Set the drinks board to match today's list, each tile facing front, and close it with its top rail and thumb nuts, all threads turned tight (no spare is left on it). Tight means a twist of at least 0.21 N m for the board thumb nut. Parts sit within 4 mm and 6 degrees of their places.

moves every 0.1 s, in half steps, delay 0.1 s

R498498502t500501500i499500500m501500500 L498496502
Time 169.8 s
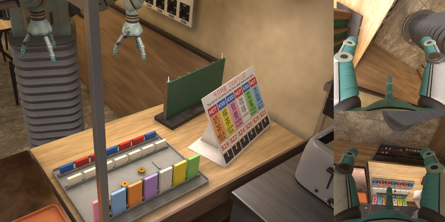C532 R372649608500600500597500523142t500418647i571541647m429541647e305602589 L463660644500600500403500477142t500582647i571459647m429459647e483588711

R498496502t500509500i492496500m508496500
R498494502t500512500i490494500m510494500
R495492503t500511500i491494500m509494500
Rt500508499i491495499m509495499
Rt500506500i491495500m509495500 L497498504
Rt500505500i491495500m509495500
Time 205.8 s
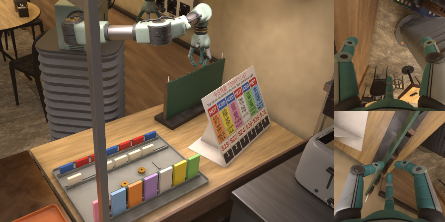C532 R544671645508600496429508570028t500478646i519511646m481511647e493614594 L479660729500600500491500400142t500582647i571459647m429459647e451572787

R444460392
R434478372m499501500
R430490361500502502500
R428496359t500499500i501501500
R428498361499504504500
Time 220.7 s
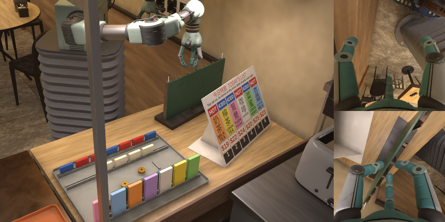C532 R530663626503599488429511570030t500477647i520512647m480512647e486609576 L479660729500600500491500400142t500582647i571459647m429459647e451573788

R448506350504504503500t500499500i502501500
R443514354504506503500t500499500
R437522356504506501500m499501500
R432530362504508501500t500499500
R425540366504508501500t500499500i501500500m499501500
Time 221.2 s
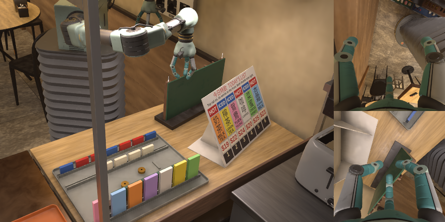C532 R521665598502599490431509572034t500475647i522513647m478512647e470611553 L479660729500600500491500400142t500582647i571459647m429459647e451573788

R419550374506508501500t500499500
R414556381506506501500
R411564388506508501500
R407568394506508503500
R407572398506508503500
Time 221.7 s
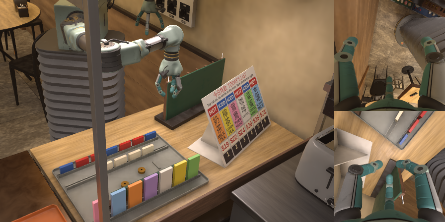C532 R506674574502600494435506575036t500474647i523513647m477513647e448619535 L479660728500600500491500400142t500582647i571459647m429459647e451573788

R404574399
R404574401504506501500
R404574401504506501500
R404574401504508501500
R404574401504506501500
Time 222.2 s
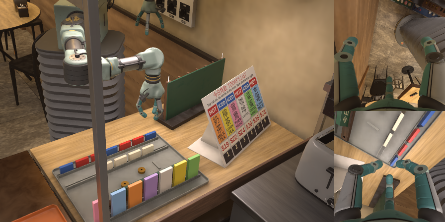C532 R488689555500600497438502578036t500474647i523513647m477513647e424626526 L479660728500600500491500400142t500582647i571459647m429459647e451573787

R404574401504506501500
R404574401
R407572406502504500500
R414566413
R428554428
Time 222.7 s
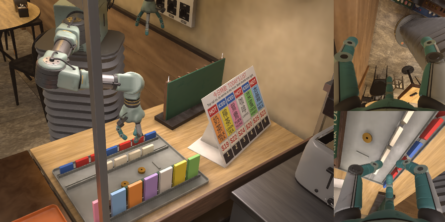C532 R470704536500600500441500581036t500474647i523513647m477513647e402628524 L479659728500600500491500400142t500582647i571459647m429459647e451573787

R443542443
R464526465
hold
hold
hold
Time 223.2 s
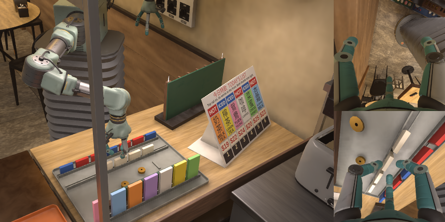C532 R459712525500600500441499581036t500474647i523513647m477513647e394627524 L479659728500600500491500400142t500582647i571459647m429459647e451573787

hold
hold
hold
R499496504
R499496506
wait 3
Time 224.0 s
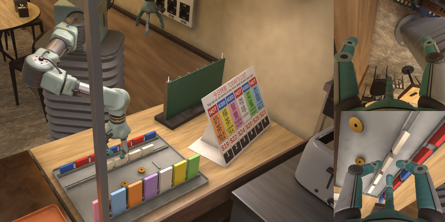C532 R459712525500600500441500581036t500474647i523513647m477513647e394627524 L479659728500600500491500400142t500582647i571459647m429459647e451573787

hold
R500510502
R499522504
R499532504
R499536504500498498500
R499536504
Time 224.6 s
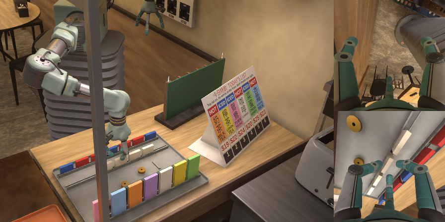C532 R459715526500600500441499581036t500474647i523513647m477513647e395628524 L479659728500600500491500400142t500582647i571459647m429459647e451573787

R497532504
R497522504
hold
hold
Rt500504500i495498500m504497500
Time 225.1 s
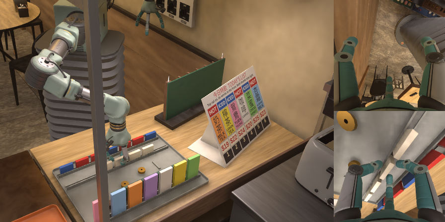C532 R459721526500600501441500580036t500474647i523513647m477513647e397629524 L479659728500600500491500400142t500582647i571459647m429459647e451573787

R498498502t500512500i489494500m511494500
Rt500512500m511494500
Rt500503499i496497498m504498498
Rt500505497i493495496m507496496
Rm505496496
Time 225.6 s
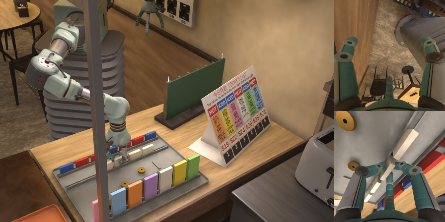C532 R459721526500600500441500580017t500483647i514509647m486509647e397629524 L479659728500600500491500400142t500582647i571459647m429459647e451573787

Rt500506498i495497498m505496498
Ri498497499m502497499
hold
hold
R498472502
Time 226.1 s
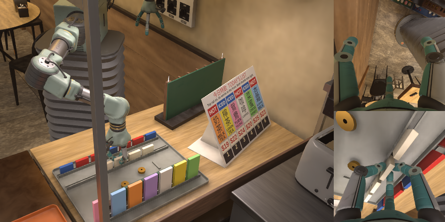C532 R459721526500600500441500580013t500483646i511508645m489508645e397629524 L479659728500600500491500400142t500582647i571459647m429459647e451573787

R500446502
R501410504i500496499m501496499
R506388511i496497498m502497499
R518372526
R531370540500498500500
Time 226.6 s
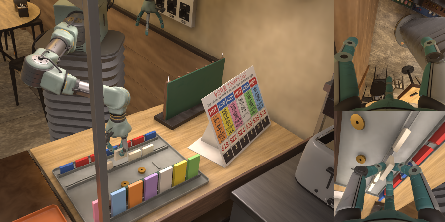C532 R460709527501600500441500580012t500483646i511508645m489507645e393627524 L479659728500600500491500400142t500582647i571459647m429459647e451573787

R550378560498496498500
R566392575i499496499
R577410589498494498500
R586424597499494496500
R591432604499494496500i498497498e617498505 Le503500496
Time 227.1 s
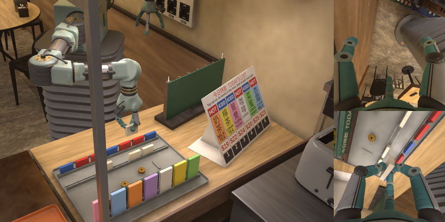C532 R471688539502600500439502579012t500483646i510507645m490508645e399626524 L479659728500600500491500400142t500582647i571459647m429459647e452573787

R593436606499494494500
R593438606499494494500
R591438606499492494500
R590440608
R590442610501492494500
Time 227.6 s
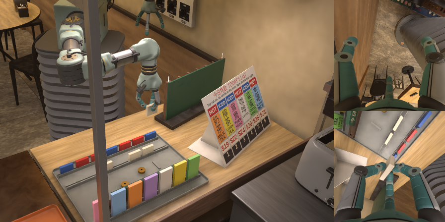C532 R488678556505600499436504577011t500483646i509507644m490508645e422625525 L479659728500600500491500400142t500582647i571459647m429459647e451573787

R585446615501492494500
R580450620499492494500
R575456625499492494500
R568462630
R563466635499494494500
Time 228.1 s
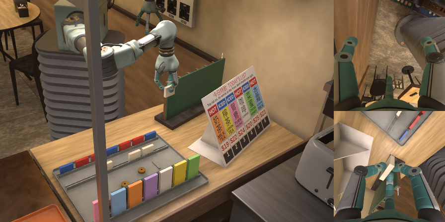C532 R506667580509600499432507573011t500483646i509507644m490508645e446621534 L479660728500600500491500400142t500582647i571459647m429459647e451573787

R554472640
R547480643499494496500
R541486644
R533490640
R527494633500498498500
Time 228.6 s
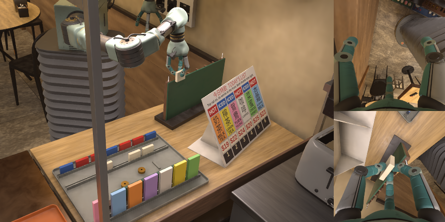C532 R518663606511599498430509571011t500483646i509507644m490508645e468618550 L479660729500600500491500400142t500582647i571459647m429459647e451573787

R518496611
R513500586
R507500552i499497500
hold
hold
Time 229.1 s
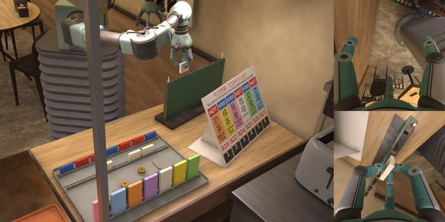C532 R522663625512599498429510570012t500483646i510507645m490508645e480617565 L479660729500600500491500400142t500582647i571459647m429459647e451573787

hold
hold
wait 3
R496498497
R497498495
hold
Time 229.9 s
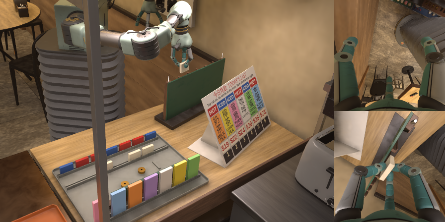C532 R522663625512599499429509570012t500483646i510507645m490508645e481617566 L479660729500600500491500400142t500582647i571459647m429459647e451573787

hold
hold
R496514499502500498500
R494526497
R493528495502502498500
R493518493502502498500
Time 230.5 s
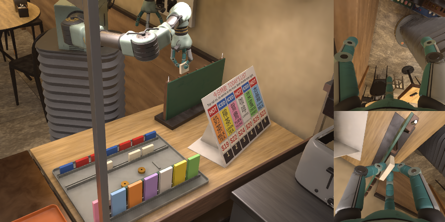C532 R522665625512599499429509570012t500483646i510507645m490508645e481619565 L479660729500600500491500400142t500582647i571459647m429459647e451573787

R496508491
R496504491
R499504494498500502500
R501510496497500504500
R504520501494500509500
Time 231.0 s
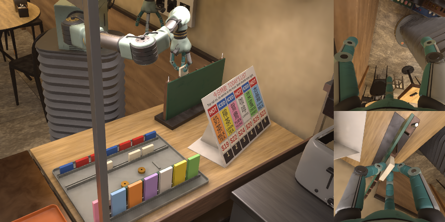C532 R521668624513599500430509571011t500483646i509507645m490507645e480621563 L479660729500600500491500400142t500582647i571459647m429459647e451573787

R506528503494500511500
R504524503494500509500
hold
hold
hold
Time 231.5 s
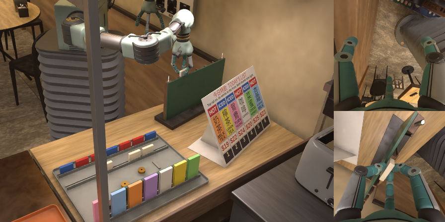C532 R522672624507600497430507571011t500483646i509508645m490508645e482622566 L479660729500600500491500400142t500582647i571459647m429459647e451573787

hold
Rt500504499i499498499m501498499
Rt500501500i500499500m500499500
Rt500499500i501500500m499500500
Rt500498499i502501500m498501500
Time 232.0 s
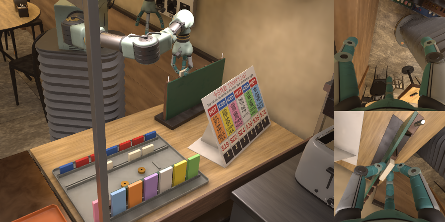C532 R522672624507600496430507571012t500482647i509508645m490508645e482622566 L479660729500600500491500400142t500582647i571459647m429459647e451573787

Rt500497499i503502500m497502500
Rt500496500i504502500m496502500
Rt500497500i504502500m496502500
Rt500499500i506502501m495502501
R498494498i506502501m495502501
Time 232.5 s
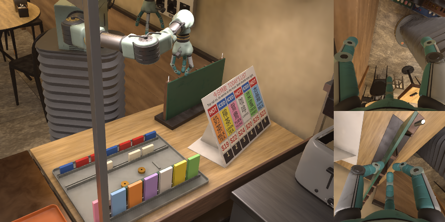C532 R522672624507600496430507571021t500478646i514510645m486510645e482622566 L479660729500600500491500400142t500582647i571459647m429459647e451573787

R499472496m496501501
R498450489t500499500i504501500m496501501
R498438457i502500500
R498444420500502500500t500498501i502501501m497501501
R494468385502504502500
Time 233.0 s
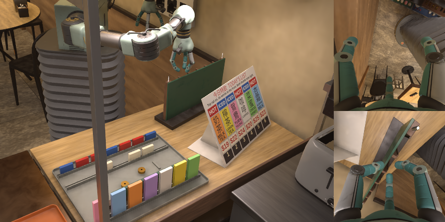C532 R522666621507600496430508571029t500477646i520511646m481511646e481618566 L479660729500600500491500400142t500582647i571459647m429459647e451573787

R490492362t500498500i502501500m498501500
R482516354502506502500
R474532353502506502500t500498500i502501500m498501500
R463548359501508504500
R455558368501508504500
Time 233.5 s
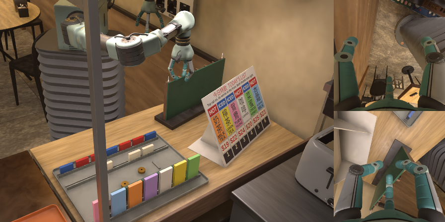C532 R520666596505600497432506573034t500475647i522513647m478513646e468617550 L479660728500600500491500400142t500582647i571459647m429459647e451573787

R445570378501510504500t500499500
R437578387501510504500
R432586394501510504500
R428592402502510502500
R426594405502508502500
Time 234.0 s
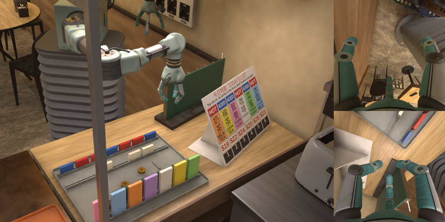C532 R509681573502600498436503577036t500474647i522513647m477513646e451625536 L479660728500600500491500400142t500582647i571459647m429459647e451573787

R423596409502508502500
R423596409502508502500
R425596411502506502500
R426592413502506502500
R431584420
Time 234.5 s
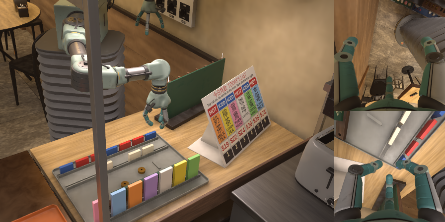C532 R495700556501600500440500580036t500474647i522513647m477513646e432632528 L479659728500600500491500400142t500582647i571459647m429459647e451573787

R443570433
R454554449
R471534468
hold
hold
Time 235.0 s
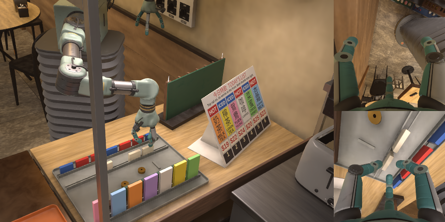C532 R485712544500600500442500581036t500474647i522513647m477513646e420634525 L479659728500600500491500400142t500582647i571459647m429459647e451573787

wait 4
R497496504
R499496504
hold
R499496504
hold
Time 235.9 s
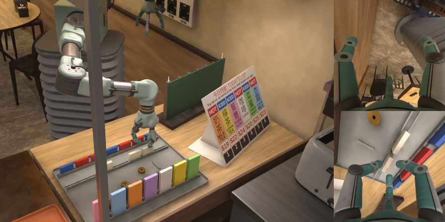C532 R485712544500600500442500581036t500474647i522513647m477513646e420634525 L479659728500600500491500400142t500582647i571459647m429459647e451573787

hold
R498510502
R498522502
R497532504
R499536504
R499534504
R500532502500498500500
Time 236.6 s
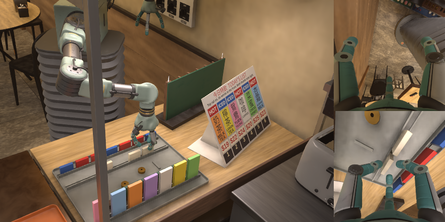C532 R485716545500600500441500581036t500474647i522513647m477513646e421636525 L479659728500600500491500400142t500582647i571459647m429459647e451573787

R498522502
hold
hold
Rt500505500i496497500m503498500
Rt500512500i489494500m510494500
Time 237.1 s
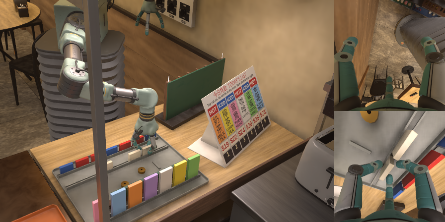C532 R485721545500600500441500581036t500474647i522513647m477513646e422637526 L479660728500600500491500400142t500582647i571459647m429459647e451573787

Rt500512500i489494500m510494500
Rt500502499i497498499m503499499
Rt500505497i493496496m506497497
Ri495496496m505497497
hold
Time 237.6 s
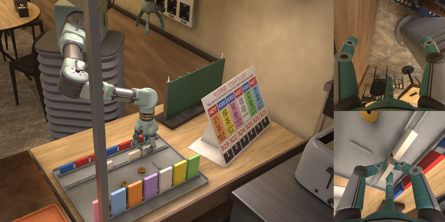C532 R485721545500600500441500581018t500482646i514508646m485509646e422637526 L479659728500600500491500400142t500582647i571459647m429459647e451573787

Ri497497499
Rm501497499
Ri498496499
hold
hold
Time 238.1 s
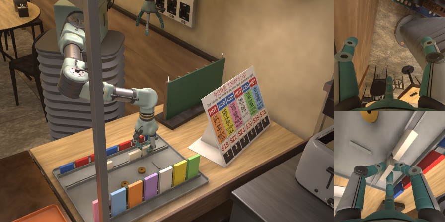C532 R485721545500600500441500581013t500483646i511508645m488508645e422637526 L479659728500600500491500400142t500582647i571459647m429459647e451573787

R500472502
R499444504
R505410517
R510392536
R519382562500498498500t500506498i499496499
